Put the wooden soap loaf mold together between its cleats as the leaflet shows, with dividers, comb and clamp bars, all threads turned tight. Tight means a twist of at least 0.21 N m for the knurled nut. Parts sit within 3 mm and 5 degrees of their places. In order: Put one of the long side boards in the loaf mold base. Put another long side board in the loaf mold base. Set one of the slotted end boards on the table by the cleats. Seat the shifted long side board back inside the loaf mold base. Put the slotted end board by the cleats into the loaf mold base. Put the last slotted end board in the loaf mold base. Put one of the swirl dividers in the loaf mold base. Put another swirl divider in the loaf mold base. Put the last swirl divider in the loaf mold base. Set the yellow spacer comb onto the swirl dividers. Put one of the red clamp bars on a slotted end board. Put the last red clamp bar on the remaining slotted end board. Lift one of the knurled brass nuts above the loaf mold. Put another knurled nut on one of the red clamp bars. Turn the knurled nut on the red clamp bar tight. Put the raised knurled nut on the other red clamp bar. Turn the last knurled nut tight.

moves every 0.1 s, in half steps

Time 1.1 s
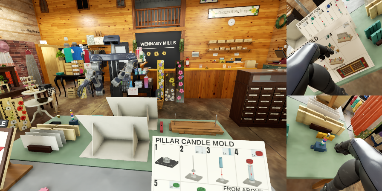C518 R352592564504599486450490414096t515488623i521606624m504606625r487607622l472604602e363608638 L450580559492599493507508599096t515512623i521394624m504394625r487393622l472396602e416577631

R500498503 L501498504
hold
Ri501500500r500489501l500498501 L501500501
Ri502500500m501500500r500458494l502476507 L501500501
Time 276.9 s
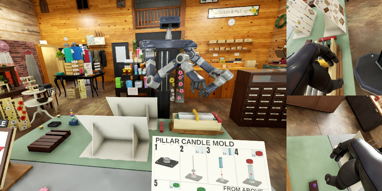C518 R577562452500600500559500419039t515520624i523574626m507574625r490541566l479539560e514556513 L616591511493594534598500520037t515479624i524427625m506427625r490459566l478461560e668552572

B516441464
B517438462
B517435461
B518434460
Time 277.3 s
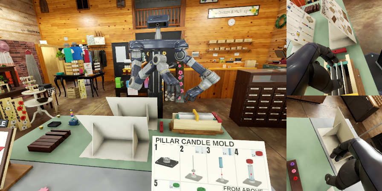C518 R534562438500600500549500413039t515520624i523574626m507574625r490541566l479539560e479556506 L580591492497594535600500508037t515479624i524427625m506427625r490459566l478461560e639552547

B518435460
B517437461
B516440464
B515444466
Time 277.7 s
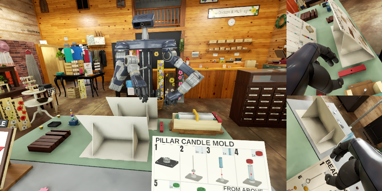C518 R489562429501600500539499408039t515520624i523574626m507574625r490541566l479539560e443556503 L541591477501594535600500496037t515479624i524427625m506427625r490459566l478461560e607552525

B514449469
B513456473
B511464478
B508472483
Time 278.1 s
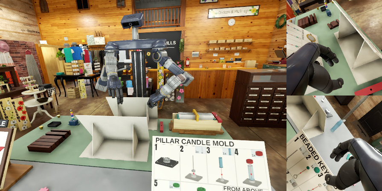C518 R458562426501600500532499405039t515520624i523574626m507574625r490541566l479539560e417556503 L514591470504594535599500488037t515479624i524427625m506427625r490459566l478461560e582552512

B505481489
B503490494
hold
hold
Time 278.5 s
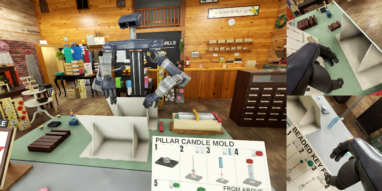C518 R453562426500600499530499405039t515520624i523574626m507574625r490541566l479539560e409556504 L509591469504594535599500487037t515479624i524427625m506427625r490459566l478461560e575552509

hold
hold
hold
hold
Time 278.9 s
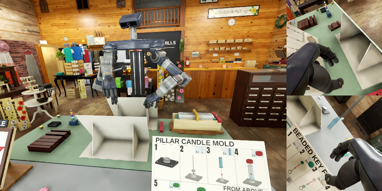C518 R453562426500600500530500405039t515520624i523574626m507574625r490541566l479539560e410556504 L510591469504594535599500487037t515479624i524427625m506427625r490459566l478461560e575552508

hold
R500498503
hold
hold
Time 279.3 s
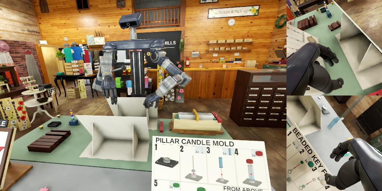C518 R453562426500600500530500405039t515520624i523574626m507574625r490541566l479539560e410556504 L510591469504594535599500487037t515479624i524427625m506427625r490459566l478461560e575552508

L507514507
L514532512
L522552518
L530566524499500499500
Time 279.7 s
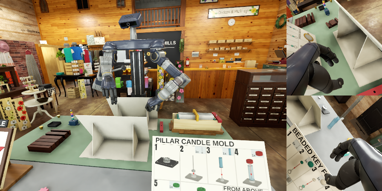C518 R453562425500600500530500405039t515520624i523574626m507574625r490541566l479539560e410556504 L514600472504594535599500487037t515479624i524427625m506427625r490459566l478461560e575555512

L534574525e503520535
L536578524e501518534
L537578526e497520532
L534578525e495518530
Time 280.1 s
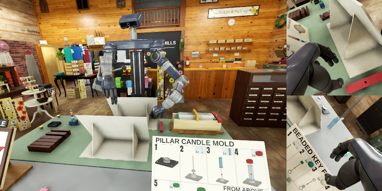C518 R453562426500600500530500405039t515520624i523574626m507574625r490541566l479539560e410556504 L522617477504594534599500487037t515479624i524427625m506427625r490459566l478461560e575559521

L533574524e495516524
L532570523e492514518
L526556519e492510512
L518540516
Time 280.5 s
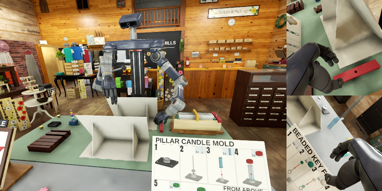C518 R453562425500600500530500405039t515520624i523574626m507574625r490541566l479539560e410556504 L528632481504594534599500487037t515479624i524427625m506427625r490459566l478461560e574563526

L508520509
L501504504
L499498501
hold
L499500501
L499508501
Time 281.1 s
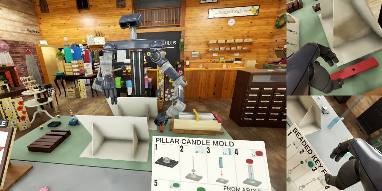C518 R453562425500600500530500405039t515520624i523574626m507574625r490541566l479539560e410556504 L529634482505594534599500487037t515479624i524427625m506427625r490459566l478461560e573563527

L497518503499500501500
L497528503
L498532504
L497530503
